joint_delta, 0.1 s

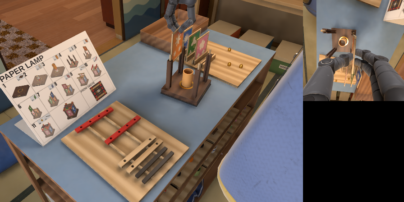R joints 106 42 -118 106 -69 5 127, 759 -264 306, 4 1 -100, 91 42 4, 0, tips 0 -10 176, 15 11 177, -15 10 178. Torso joints 915. Base. Camera 29 404 797, 60 -43 -68, -58 -81 0

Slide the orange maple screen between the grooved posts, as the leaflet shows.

R473497492492521477496500t500528484i500479490m500477489 T502 B500500500
